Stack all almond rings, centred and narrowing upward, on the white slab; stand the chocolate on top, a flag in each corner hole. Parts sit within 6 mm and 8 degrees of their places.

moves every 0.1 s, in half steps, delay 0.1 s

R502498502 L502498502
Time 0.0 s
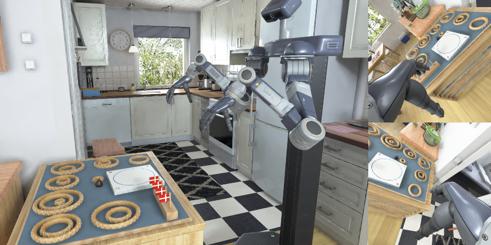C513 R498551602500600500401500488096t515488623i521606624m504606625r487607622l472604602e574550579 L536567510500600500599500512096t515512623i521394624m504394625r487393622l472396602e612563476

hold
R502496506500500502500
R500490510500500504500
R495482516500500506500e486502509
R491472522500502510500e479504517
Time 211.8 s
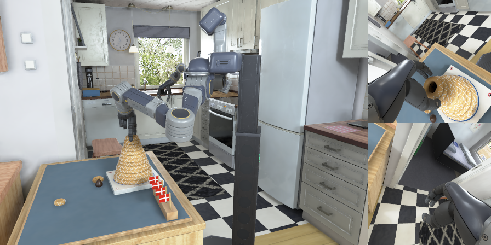C513 R472563697499600500400499508023t515528624i524566625m506565625r490540566l478539560e570540699 L446580534500600500508500400062t516494625i524416626m506416625r490457556l478458551e501550459

Lr500501503l500501503
Lr500499505l501501506
hold
Lt499499500
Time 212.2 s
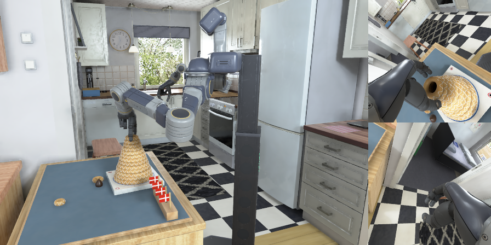C513 R472563697499600500400499508023t515528624i524566625m506565625r490540566l478539560e570540699 L446580534500600500508500400069t516496625i524411626m506412625r490459563l479461557e501550459

Lr500500502
hold
Lr500501501
L502492500498500500500r500501501
L502480500
L486470499500504498500
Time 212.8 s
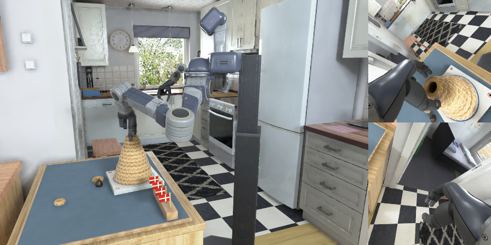C513 R472563697499600500400499508023t515528624i524566625m506565625r490540566l478539560e570540699 L446579534500600500508500400068t515495624i524411626m506412625r490459566l479461559e500549459

L458466496500508498500
L436488498500512500500t500496500i500504500m500505500e437476518
L424530497500514500500
L426562495500514500500t500496500i500504500m500505500
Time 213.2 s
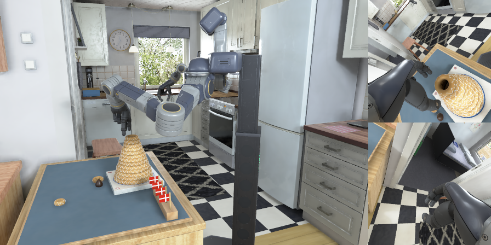C513 R472563697499600500400499508023t515528624i524566625m506565625r490540566l478539560e570540699 L440573533501600500504500400068t515495625i524411626m506412625r490460566l479461559e491545461

L438582496500512502500t500501500i500499500m500501500
L446590496500510502500t500496500i500502500m500502500r500500499e467530531
L450592498500510502500t500497500i500503500m500501500r499500500e467526533
L450592498500510502500i500501500m500502500e465526537
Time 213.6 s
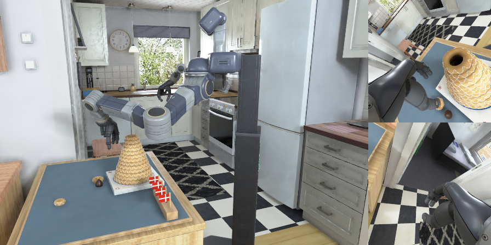C513 R472563697499600500400499508023t515528624i524566625m506565625r490540566l478539560e571540699 L424588533501600500494500400061t515491625i524415626m506417625r490460566l479461559e481550468

L450592498500508502500t501492499i500504499m500504499r500500498l500499498e460526542
L452590498498508502500t500499500i500501500m500500499r501500500l500500501e460524546
L456582496500508502500t500501500m500499500r500500501l500500501e460520548
L464566497500506502500
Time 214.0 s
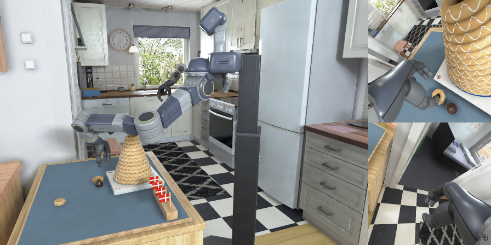C513 R472563697499600500400499508023t515528624i524566625m506565625r490540566l478539560e571540699 L412609533501600500486500401051t515485624i524419625m506420625r490460565l479461558e473556477

L478542497500504502500t500502500
L490520500
L498506500
hold
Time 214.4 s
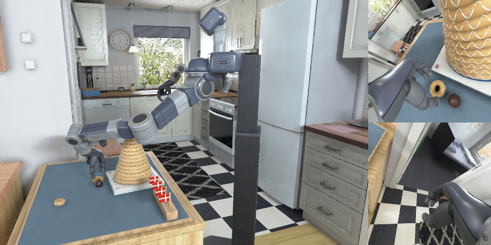C513 R472563697499600500400499508023t515528624i524566625m506565625r490540566l478539560e571540699 L405622533501600500482500402055t515488624i524418626m506418625r490460566l479461560e468559485

hold
hold
hold
L502510498500502500500
L502520498
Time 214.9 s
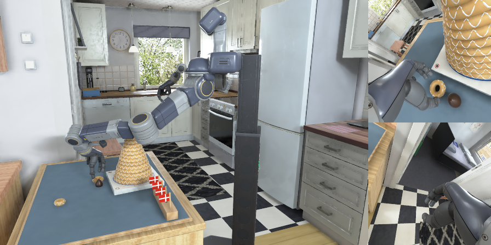C513 R472563697499600500400499508023t515528624i524566625m506565625r490540566l478539560e571540699 L405623533500600500482500402055t515488624i524418626m506418625r490460566l479461560e468559485

L504520500
L502516500
L502514500
L502514500
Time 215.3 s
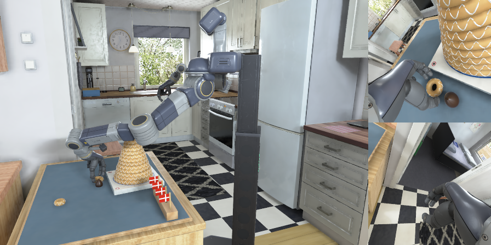C513 R472563697499600500400499508023t515528624i524566625m506565625r490540566l478539560e571540699 L405627532500600500481500402055t515488624i524418626m506418625r490460566l479461560e468560486

L502508498
hold
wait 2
Lt500496500i500504500m500504500
Lt500495500i500505500m500505500
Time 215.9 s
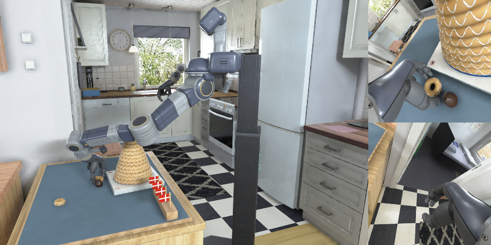C513 R472563697499600500400499508023t515528624i524566625m506565625r490540566l478539560e571540699 L405629532500600500481500402055t515488624i524418626m506418625r490460566l479461560e468561487

Lt500495500i500505500m500505500
Lt500496500i500505500m500505500
Lt500496500i500506500m500505500
Lt500501500i500506500m500499500
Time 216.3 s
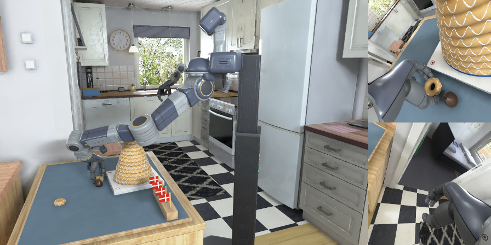C513 R472563697499600500400499508023t515528624i524566625m506565625r490540566l478539560e571540699 L405629532500600500481500402045t515484624i524424626m506424625r490460566l479461560e468561487

Lt500496499i500502499m500501499
Lt501490499i499502499m500503499r500500498l500500498
Lt501484498i499504499m500506499r500500497l501500497
Lt501487498i499506499m500506499
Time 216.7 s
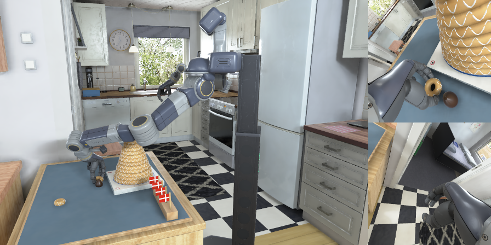C513 R472563697499600500400499508023t515528624i524566625m506565625r490540566l478539560e571540699 L405629532500600500481500402043t515483624i524425625m506425625r490460566l478461559e468561487

L502498500t501487498i499508499m500508499r500500497l501499497
L502488500m500508498r500500497
L504474498502498502500l501500498
L508452498502496502500m500507498r500500497l500500498e509484474
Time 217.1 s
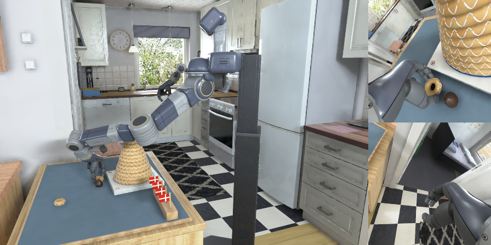C513 R472563697499600500400499508023t515528624i524566625m506565625r490540566l478539560e571540699 L405628533500600500481500402041t515482624i524426625m506425625r490460562l479460556e468561487

L516430501500494500500e513476466
L530414501500490500500t500487498r500499497l500500498e526478459
L540408500502486500500e534476453
L544406500500486498500r500499498l500499498
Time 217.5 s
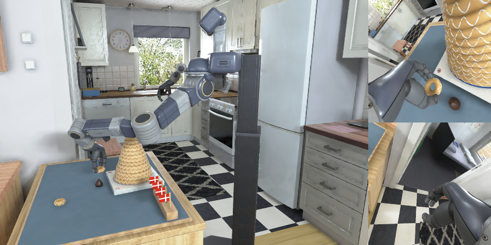C513 R472563697499600500400499508023t515528624i524566625m506565625r490540566l478539560e571540699 L407616533499600500485500401041t516482624i524426625m506426625r490460559l479460554e472557479

L546408502500486498500
L546408502500484500500e533472463
L544406500500484500500r500499499l500499499e529466465
L546406502502484498500e527464469
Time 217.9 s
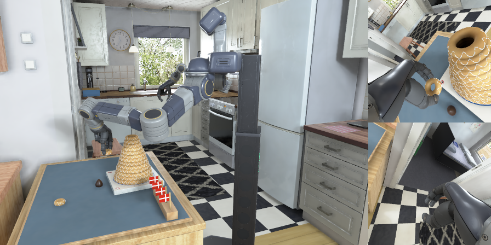C513 R472563697499600500400499508023t515528624i524566625m506565625r490540566l478539560e571540699 L417596533499600500496500400041t515482624i524426625m506426625r490459557l478459552e480551469

L548412502502482498500e527464473
L558426500500478500500r500498499
L572446501500476500500
L578478503500474498500
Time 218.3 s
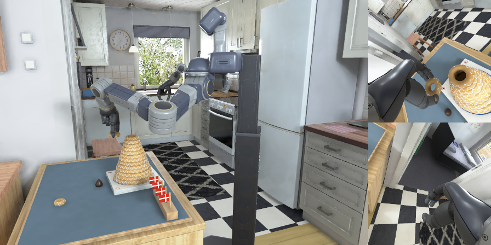C513 R472563697499600500400499508023t515528624i524566625m506565625r490540566l478539560e571540699 L429574533499600500513500401041t515482624i524426625m506426625r490458556l478458551e488544462

L574506503502472498500e571510479
L556514500502480500500
L534510499500488500500
L516504501
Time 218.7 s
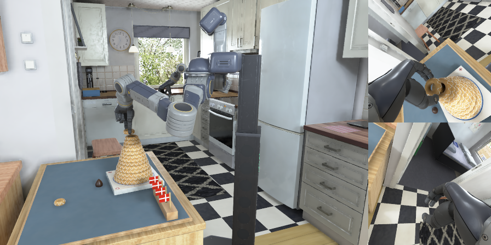C513 R472563697499600500400499508023t515528624i524566625m506565625r490540566l478539560e570540699 L444573533499600500531501405041t515482624i524426625m506426625r490457556l478458551e503545457

hold
hold
L502500498
hold
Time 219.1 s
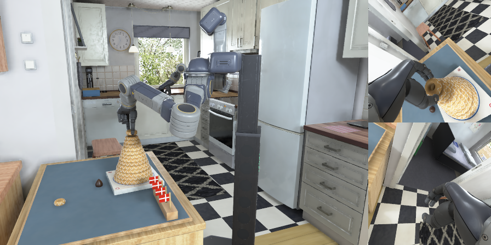C513 R472563697499600500400499508023t515528624i524566625m506565625r490540566l478539560e570540699 L446573534499600500533500406041t515482624i524426625m506426625r490457556l478458551e505546457

L502504498
L500508498500500498500
L500510500
L502510500t500490498i500505499m500505498
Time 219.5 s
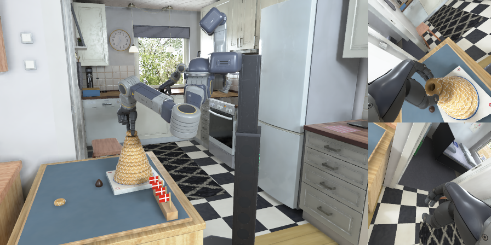C513 R472563697499600500400499508023t515528624i524566625m506565625r490540566l478539560e570540699 L446574533500600500533500406041t515482624i524426625m506426625r490457556l478458551e505546457

Lt500497500i500502500m500502500
Lt500501500i500499500m500499500
Lt500502500i500497500m500498500
Lt500503500i500496500m500496500
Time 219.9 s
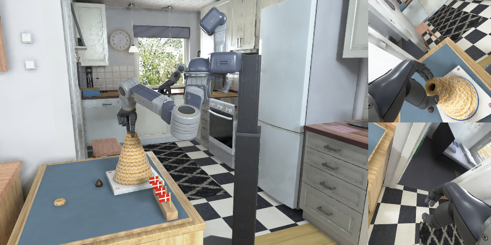C513 R472563697499600500400499508023t515528624i524566625m506565625r490540566l478539560e570540699 L446576533500600500533500406043t515484625i524426626m506425625r490457556l478458551e505547457

Lt500504500i500496500m500496500
Li500496500m500496500r500502504l501501504
Ll500501503
Lr500502507l501502506
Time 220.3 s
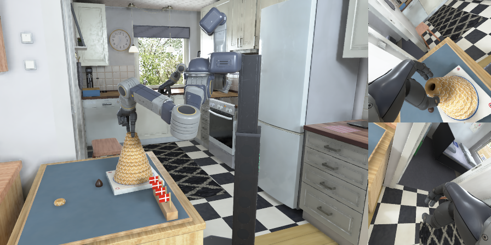C513 R472563697499600500400499508023t515528624i524566625m506565625r490540566l478539560e570540699 L446576533500600500533500406052t515487625i524421626m507420625r490457556l478459552e505547457

Lt500499500r500501504l500500503
Lr500500504l500500503
Lr500500502l500500502
Lr500500502
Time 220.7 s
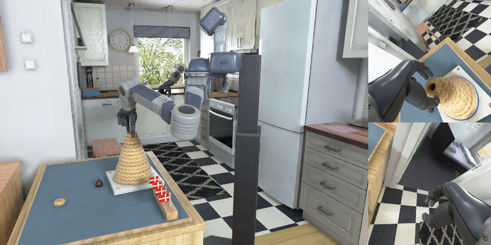C513 R472563697499600500400499508023t515528624i524566625m506565625r490540566l478539560e570540699 L446576533500600500533500406053t515487625i524420626m507419625r490459563l478460557e505547457

Lr500500502
Ll501500501
L502498498r500501501
L502488498l500501501
L498476496500498502500
L483466483500494502500
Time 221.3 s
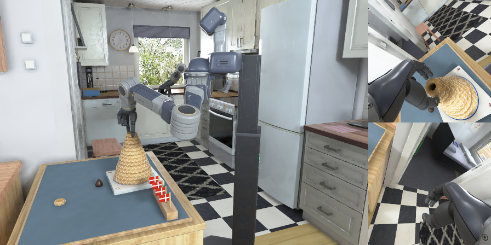C513 R472563697499600500400499508023t515528624i524566625m506565625r490540566l478539560e570540699 L446575533500600500533500406053t515487625i524420626m507419625r490460566l479461559e505546457

L463468467500490500500t500499500i500501500e490476496
L446492452500488500500t500495500i499503500m500503500r500500499l501500499e490486500
L434522443500484500500t500499500i500501500m499500500r499500500l501500500e492506504
L432544443500482500500m500501500e494518506
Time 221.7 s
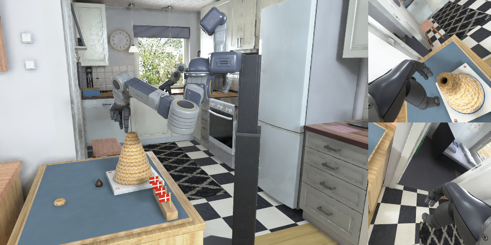C513 R472563697499600500400499508023t515528624i524566625m506565625r490540566l478539560e570540699 L438570527500600500539500408051t515486625i524421626m507420625r490460566l479461559e503543456

L436556445500484500500i500499500r500500501e496524506
L440560446500486502500e490524510
L440560446500484502500e486524511
L440560448500484502500e481522513
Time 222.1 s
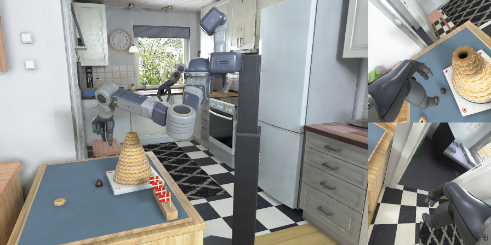C513 R472563697499600500400499508023t515528624i524566625m506565625r490540566l478539560e570540699 L423581515500600500550500414050t515486625i524421626m506421625r490460566l479461560e501547458

L440560450500484502500e477522515
L440562448498484500500e473518515
L442562448498486500500e469518517
L442562450500486502500e467520521
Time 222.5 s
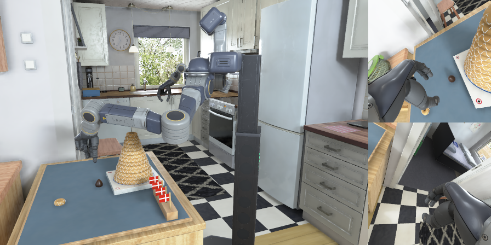C513 R472563697499600500400499508023t515528624i524566625m506565625r490540566l478539560e570540699 L409595503500600500561500420050t515486625i524421626m507421625r490460566l479461560e496552461

L440562450500484502500e463518525
L442564450500484502500e455516528
L442564452498486502500e453512532
L446558454498486502500e449508534
